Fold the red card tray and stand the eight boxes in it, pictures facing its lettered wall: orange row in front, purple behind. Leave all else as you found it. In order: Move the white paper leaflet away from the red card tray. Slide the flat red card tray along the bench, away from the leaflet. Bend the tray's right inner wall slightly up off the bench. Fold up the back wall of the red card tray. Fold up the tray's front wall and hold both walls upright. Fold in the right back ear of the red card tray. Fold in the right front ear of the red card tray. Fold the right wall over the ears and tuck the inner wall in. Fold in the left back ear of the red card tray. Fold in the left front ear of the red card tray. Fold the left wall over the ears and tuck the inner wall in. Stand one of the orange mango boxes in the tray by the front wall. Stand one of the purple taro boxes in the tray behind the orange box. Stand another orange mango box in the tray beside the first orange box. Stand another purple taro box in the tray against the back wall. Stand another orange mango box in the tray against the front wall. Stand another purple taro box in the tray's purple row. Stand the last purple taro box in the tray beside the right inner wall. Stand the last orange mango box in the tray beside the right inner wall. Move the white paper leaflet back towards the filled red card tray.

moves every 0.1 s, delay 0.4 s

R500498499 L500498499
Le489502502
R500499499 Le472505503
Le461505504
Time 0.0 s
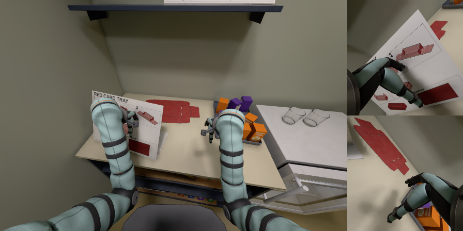C545 R543615334500600500500500600081t513490603i518589604m503590605e555624262 L454606335500600500500500400081t513510603i518411604m503410605e460619268 E501542

Le456502505
Le452498506
Le448493507
Le444488508
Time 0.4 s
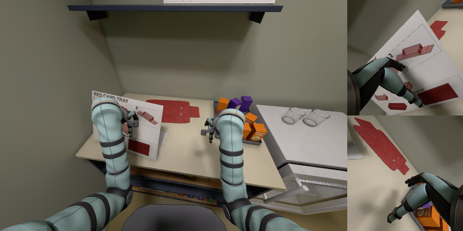C545 R543615334500600500500500600081t513490603i518589604m503590605e554624262 L454606335500600500500500400081t513510603i518411604m503410605e454620269 E501542

Le442481508
Le444474509
Le447467509
Le451462509
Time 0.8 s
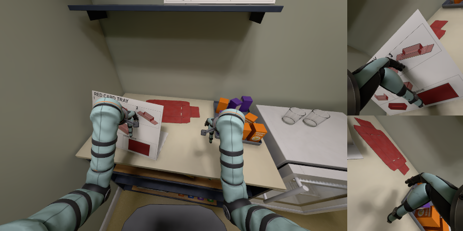C545 R543615334500600500500500600081t513490603i518589604m503590605e555624262 L454606335499600500500500400081t513510603i518411604m503410605e434619271 E501542

Le456458509
R499499502500499500500t500504501i500497501m500496500 L500494499500502499500t500497501i500503501m500504500e463455509
R494498512500497500500t500509501i500491501m500491500e512495512 L496483501497506500500t500491501i500509501m500509500e473459509
R490497520500495500500t500511501i500489501m500488500e521491520 L492473502495510500500t500488501i500511501m500512500
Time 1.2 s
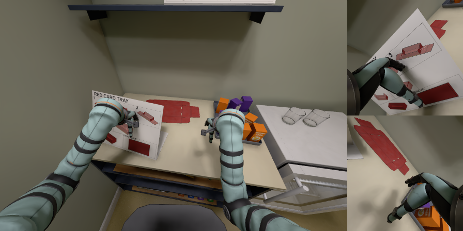C545 R543615334500600500500500600081t513490603i518589604m503590605e555624262 L454606335499600500500500400081t513510603i518411604m503410605e410608274 E501542

R489498524500494500500t500513500i500488500m500488500e523488523 L492469503494511500500t500488500i500512500m500512500
R488498524501494501500t500511500i500490500m500488500e523486523 L492469504494511501500t500489500i500510500m500512500
R488497524501494501500t500501500i500501500m500499500e522484523 L491470505494511501500t500489500i500511500m500512500
R488497524501494500500t500511500i500493500m500495500e520482524 L490472507494510501500t500489500i500511500m500511500
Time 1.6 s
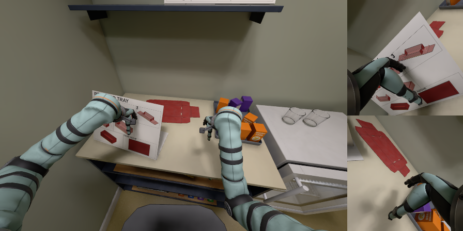C545 R541615338500600500497500600074t513496605i518582606m503583605e557623264 L452602335499600497494497400075t513504605i518418606m504417605e394590278 E501542

R488498524501495500500t500504500i500497500e518481523 L490475513496508501500t500493500i500503500m500501500
R488498524500495501500i500497500m500495500e514480522 L490479518497506500500t500501500i500501500m500501500
R489497524500494501500t500502500i500499500m500498500 L491485522498504500500t500498500i500502500m500503500
R489497524501494501500t501514498i500491499m500496499 L491489525t500492499i500508499m500504499
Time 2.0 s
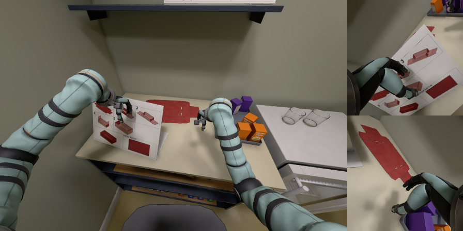C545 R534615350501600500487500599054t513507605i518573606m503573605e568615277 L447588337496599487476486404043t513489605i518433606m504434605e391576283 E501542

R488497524501494501500t500500499i500498500m500499500 L491491526t500500499i500501500m500501500
R488497524501494500500t500497500m500499500 L492492526t500499500i500499500m500501500
R488497524501494500500i500503500m500501500 L492492527i500498500
R488497523501494500500 L492492527
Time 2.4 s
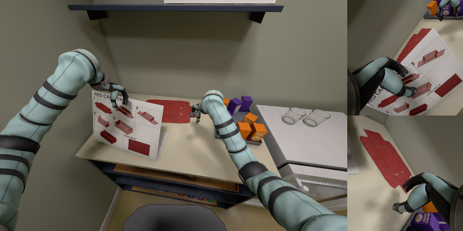C545 R530614360501600499480501598044t513512605i518569606m503569605e571609284 L443581345495598483470483406038t513486605i518436606m504436605e393572286 E501542

R488497523501494501500 L492492526e519497514
R489497521501495501500t500499500 L493493523
R494497511501497500500 L497496512
hold
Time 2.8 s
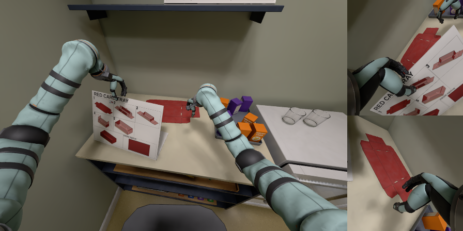C545 R524614370501600499471501596043t513512604i518567606m504567605e568601291 L439578358495598483470482406035t513484604i518437605m504437605e398570291 E501542

hold
R501498498
hold
hold
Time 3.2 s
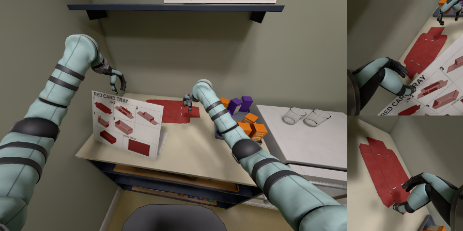C545 R520614377501600500466500594044t513511604i518568605m504568605e564594296 L436577366495598483470483406034t513484605i518437605m504437605e404568295 E501542

L502497499
R501498499
hold
hold
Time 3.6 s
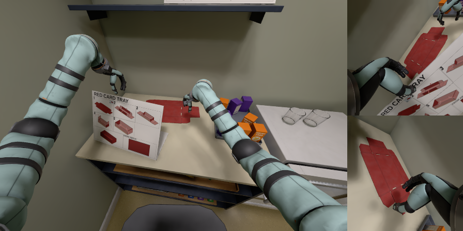C545 R520614378500600500466500594044t513511604i518568605m504568605e564594296 L436577366495599484470483406034t513484605i518437605m504437605e404568296 E501542

R501498498
hold
L501505499
L502514499
L502518499
L502519500
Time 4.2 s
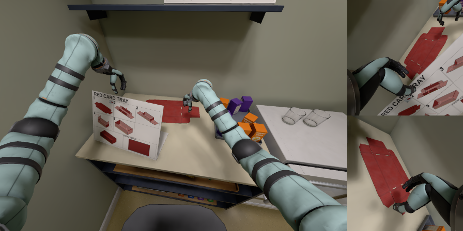C545 R520613378500600500466500594044t513511604i518568605m504568605e564594296 L436576366495599484470483406034t513484605i518437605m504437605e404568296 E501542

L502520500
L502519499
L501513499
hold
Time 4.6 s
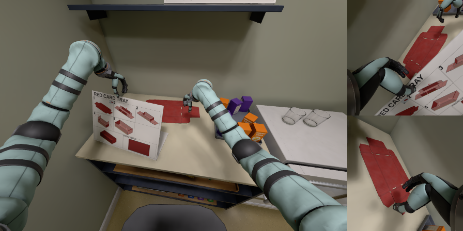C545 R520613378500600500466500594044t513511604i518568605m504568605e564594296 L437582366495599484470483406034t513484605i518437605m504437605e404572295 E501542

L501499498
hold
hold
hold
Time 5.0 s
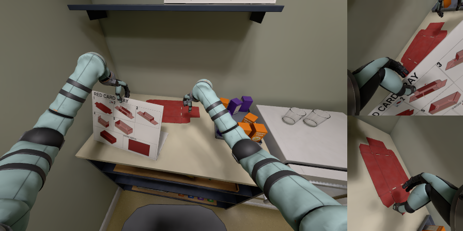C545 R520613378500600500466500594044t513511604i518568605m504568605e564594296 L437590366495599484470483406034t513484605i518437605m504437605e404577293 E501542

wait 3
Lt500496500i500504500m500504500
Lt500495500i500505500m500505500
L501498498499500500500t500495500i500505500m500505500
Lt500495500i500505500m500505500
Lt500496500i500505500m500505500
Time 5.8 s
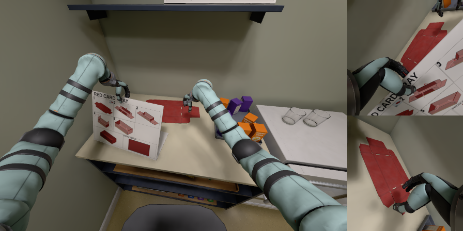C545 R520613378500600500466500594044t513511604i518568605m504568605e564594296 L437590366495599484470483406034t513484605i518437605m504438605e404577293 E501542

Lt500496500i500505500m500505500
Lt500496500i500505500m500505500
Lt500496500i500505500m500505500
Lt500495500i500505500m500505500
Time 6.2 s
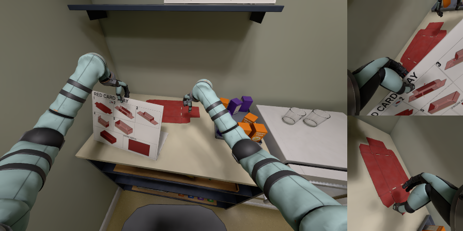C545 R520613378500600500466500594044t513511604i518568605m504568605e564594296 L437590366495598483470482406020t513477605i518445605m504445605e404577293 E501542

Lt499495500i500505500m500505500
Lt499495500i500505500m500505500
Lt500495500i500506500m500505500
Lt500495500m500503500
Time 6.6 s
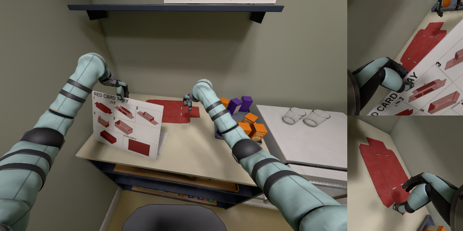C545 R520613378500600500466500594044t513511604i518568605m504568605e564594296 L437590366495598483470482406009t513472605i518451605m504451605e404577293 E501542

Lt501496498i500503498
Lt501489496i499507497m500503498
Lt502483493i499510495m500505497
hold
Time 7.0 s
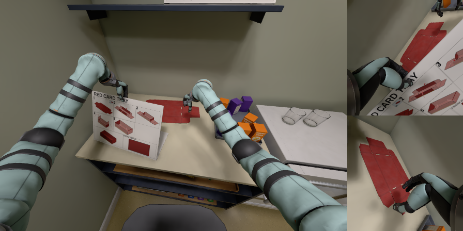C545 R520613378500600500466500594044t513511604i518568605m504568605e564594296 L437590366495598483470482406001t512468605i518454606m504455606e404577293 E501542

Lt502484493i499511495m500506496
Lt502484494
Lm501507497
hold
hold
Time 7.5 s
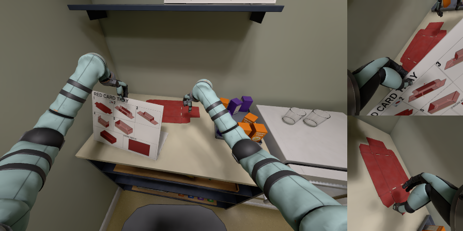C545 R520613378500600500466500594044t513511604i518568605m504568605e564594296 L437591366495598483470482406000t513466604i518456605m503455605e404577293 E501542

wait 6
L497491487
L493484475
L490482470e480497487
L490482469e480495486
L491481470e480491486
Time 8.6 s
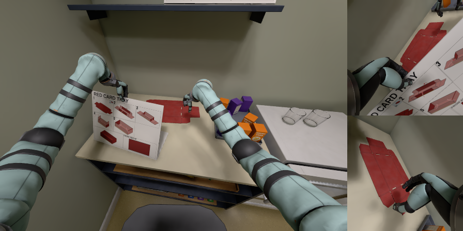C545 R520613378500600500466500594044t513511604i518568605m504568605e564594296 L437590366495598483470482406000t513466604i517456605m504455606e404577293 E501542

L492480473
L495475484500499500500
L498471498500498500500
L499479517499496500500
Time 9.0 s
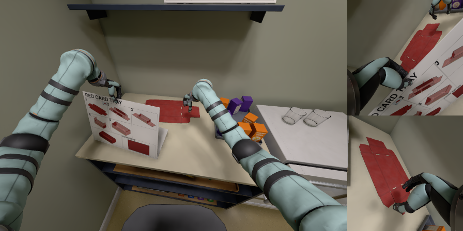C545 R520613378500600500466500594044t513511604i518568605m504568605e564594296 L433583353495599484470483406000t513467604i517456605m504456606e393574285 E501542

L499490532499494500500e523493523
L500495538500493501500e528498524
L500496537501494501500
L501497522501496500500
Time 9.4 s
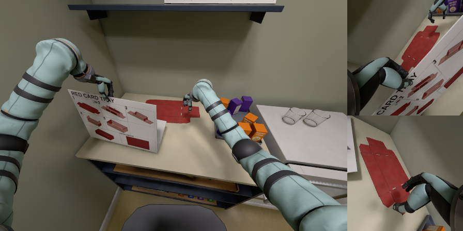C545 R520613378500600500466500594044t513511604i518568605m504568605e564594296 L431575348495599484471483406000t513467605i517456605m504457605e390568284 E501542

L501497505
hold
Lt500483493i499510496m500505497
hold
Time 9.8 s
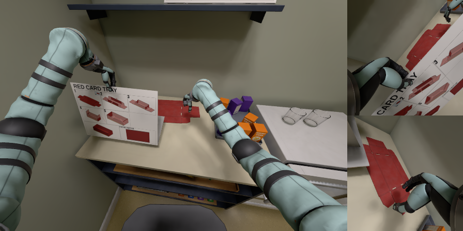C545 R520613378500600500466500594044t513511604i518568605m504568605e564594296 L430572364497598482480481404000t513467605i517456605m504457605e399564293 E501542

hold
L502498500
hold
hold
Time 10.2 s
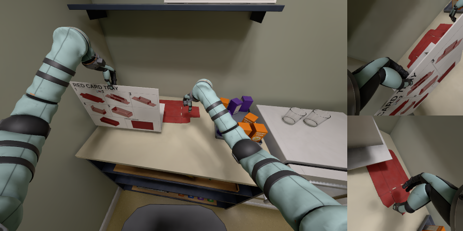C545 R520613377500600500466500594044t513511604i518568605m504568605e564594296 L430572365497598483481482403000t513467605i517456605m504457605e401564294 E501542

hold
B503503495
B510510481
L500499500 B519518465
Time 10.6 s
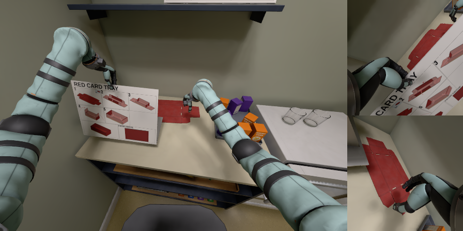C545 R520613377500600500466500594044t513511604i518568605m504568605e564594296 L430573366497598482482482403000t512466604i517456605m504456605e401564294 E501542

B524523456
B522521460
B513513476
hold
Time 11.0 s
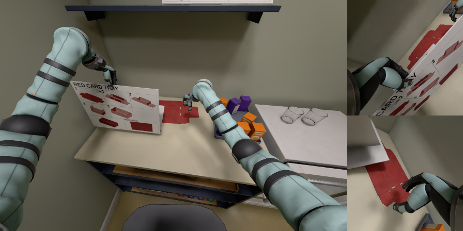C545 R520613378500600501466499594044t513511604i518568605m504568605e563594298 L429572366497599483482483403000t513466604i517456605m504456605e400565300 E501542

hold
hold
hold
hold
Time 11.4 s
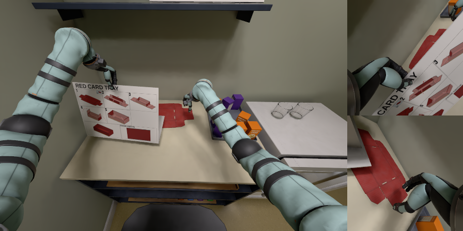C546 R521614377501600499466501594044t513511604i518568605m504568605e567594293 L430574365498598482481481404000t512466604i517456605m504456605e403564291 E501542

hold
hold
hold
Lt500485494
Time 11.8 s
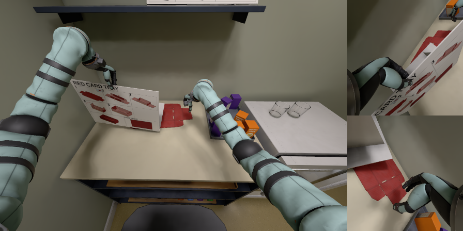C545 R520613378500600501466499594044t513511604i518568605m504568605e563594298 L429572366497599483482483403000t512467604i516456605m504456605e399565296 E501542

hold
R501499498
R500503500e498503502 Le502501503
R500507500e497508502 L500497499e502502504
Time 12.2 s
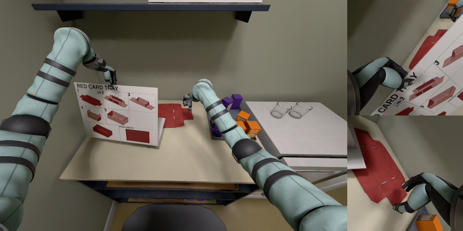C545 R520613377501600500466500594044t513511604i518568605m504568605e565594295 L430573365497598482481482403000t512466604i516456605m504456605e401564293 E501542

R500510499e497513502 Le501503505
R501511498e498516502 Le501503506
R502514498e499520503 L502496498e501505507
R502516499e499522504 Le501505508
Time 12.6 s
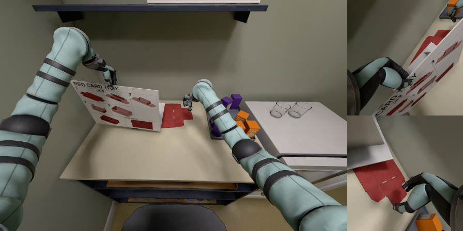C545 R520614377500600500466500594044t513511604i518568605m504568605e564595296 L430572365497598483482482403000t512467604i516456605m504456605e401564294 E501542

R501517499e498523504 Le501505508
R501517499500500500500e498523504 Le501505507
R501517499e498524504 Le501505507
R501516498e498524504 Le501506507
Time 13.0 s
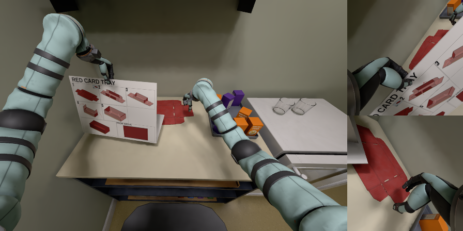C546 R520613375500600500466500594044t513511604i518568605m504568605e563597294 L430564363497598483481482403000t512466604i516456605m504456605e400559294 E501542

R500514498e498522504 Le502505507
R501512498e498518504 L501497498e502504506
R501509498e499514503 Le502504505
R501506498e498510503 L501498498e503503504
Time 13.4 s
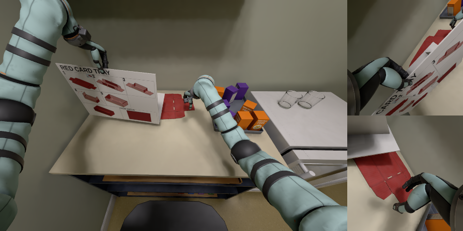C548 R520613371501600500466500594044t513511604i518568605m504568605e563597290 L430556359497598483482482403000t512467604i516456605m504456605e400552292 E501542

Re498506502
hold
hold
R493503513500497500500e501484511
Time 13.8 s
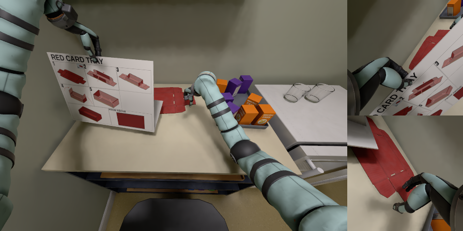C550 R520611367500600500466500594044t513511604i518568605m504568605e563598288 L430547355497598483481482403000t512466604i516456605m504456605e399546290 E501542

R485508527500494500500e498471520
R482509533500493501500e492463523
R483509533501493501500e484462521
R487512527501494501500 L501498499
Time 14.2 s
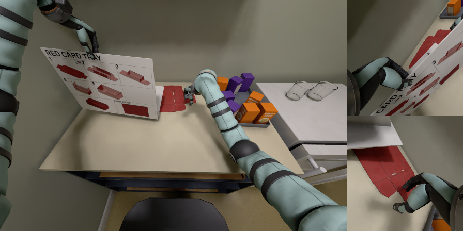C550 R520610366500600500466500594044t513511604i518568605m504568605e562598287 L430546354497598483482483403000t512467604i516456605m504456605e399545289 E501542

R491517518501496501500
R496519508501498500500
R500518501
R501514498
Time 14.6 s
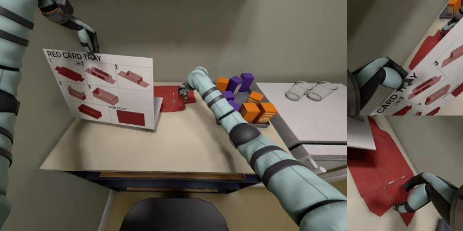C550 R511615381500600499456501590044t513511604i518568605m504568605e556581297 L430546354497598483481482403000t512466604i516456605m504456605e399545289 E501542

R501509498
R501504497
hold
hold
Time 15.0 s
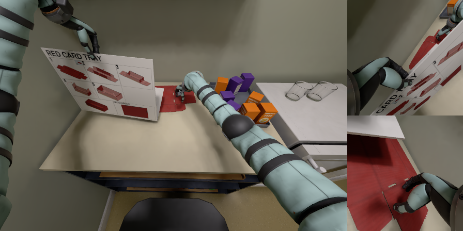C550 R509623385500600500453501588044t513511604i518568605m504568605e551578298 L430546354497598483482482403000t512467604i516456605m504456605e399545289 E501542

hold
L499498502500499500500
R502504495 L497498504500498500500
R504504483500499500500 L497498505500497500500
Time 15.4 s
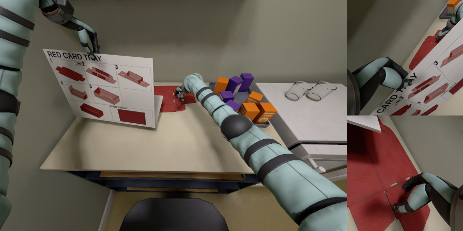C550 R509624386500600500453500588043t512512604i517568605m504568605e551578299 L430546354497598483481482403000t512466604i516456605m504456605e399545290 E501542

R507504468t501498500i501500500 L497499504500497500500
R510504461m500500501e532538481 L497498503500497501500
R510504460t501495501i501498501e529530481 L497497503500497501500
R508504460499499500500t501495501 L497498504501497500500
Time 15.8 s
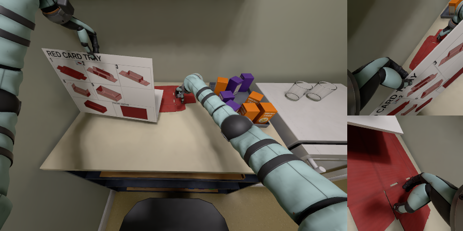C550 R509624386500600500453500588043t512512604i517568605m504568605e551578298 L429546355498598482483482403000t512466604i516456605m504456605e400545290 E501542

R508504461t501494501i500498500 L496499505501497500500
R508504462 L496499505
R507504462498499500500t501493500 L497499505500498501500
R507504462499498500500t501493500m500501500 L497498504500497500500
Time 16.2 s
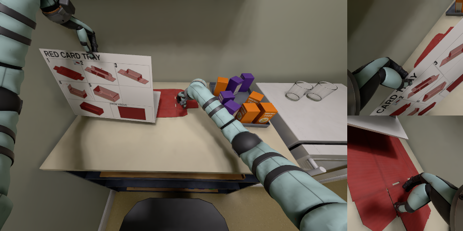C550 R512624371500600501453499588041t513514604i518568605m504567605e564594290 L427546358498598482488482402000t512466604i516456605m504456605e401545291 E501542

R507504462t501493500 L497498504500497500500
R507504461499499500500t501492500 L497498504500497501500
R508504461i500501500m500502500 L496498504500497501500
R508504462499499499500 L496498504501497500500
